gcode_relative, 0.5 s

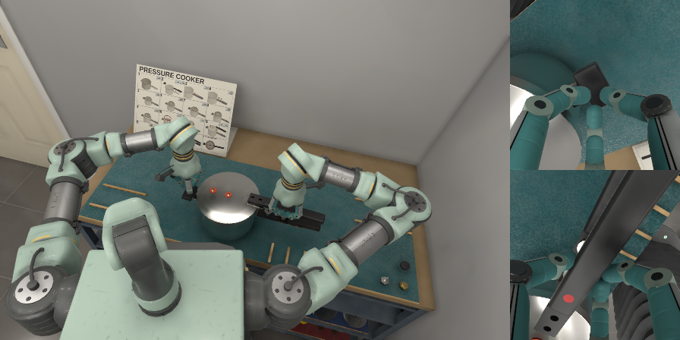R 367 -282 173, 5 -4 -100, -95 32 -6, 23, tips 0 -30 147, 8 12 141, -7 12 141. L 476 27 143, 0 0 -100, 29 96 0, 12, tips 0 15 146, 12 -7 147, -12 -7 147. Base. Camera -151 -113 976, 64 -8 -76, -3 -100 7

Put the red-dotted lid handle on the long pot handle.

T1 G91 G1 X-0.3 Y-0.4 Z-3.2 A-0.3 B-0.2 C0.0 S8.3
T1 M100 (middle) -1.3 -1.4 0.4
T2 G91 G1 X0.0 Y0.0 Z0.0 A0.0 B0.0 C0.0 S12.5
